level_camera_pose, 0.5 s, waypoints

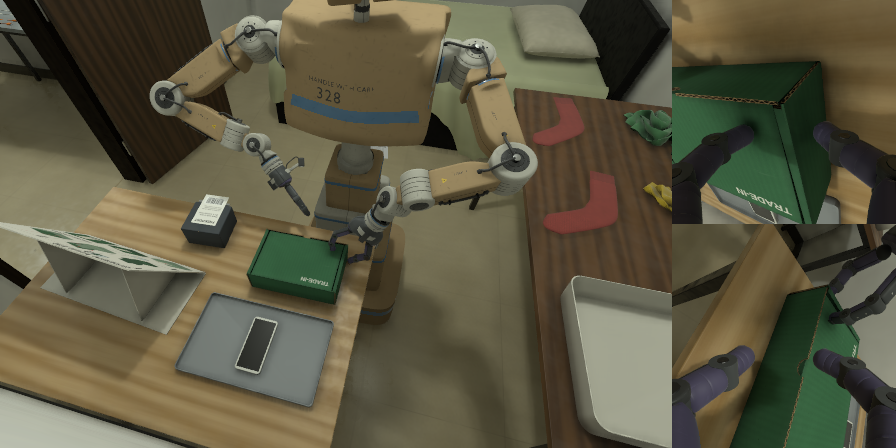R -93 795 659, 58 58 -57, 13 -76 -64, 43, tips 0 -30 146, 0 29 147. L 16 824 530, -51 86 -6, 81 46 -36, 44, tips 0 30 146, 0 -30 147. Base. Camera 895, 0 79 61, 100 0 0
R477699415558558443513424436043t500500500i500500500 L504706383449586494581546464044t500500500i500500500 B500500500

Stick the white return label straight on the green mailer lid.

R463697421554555436509421440025t500509500i500491500 L504695382447585496580549466042i500501500
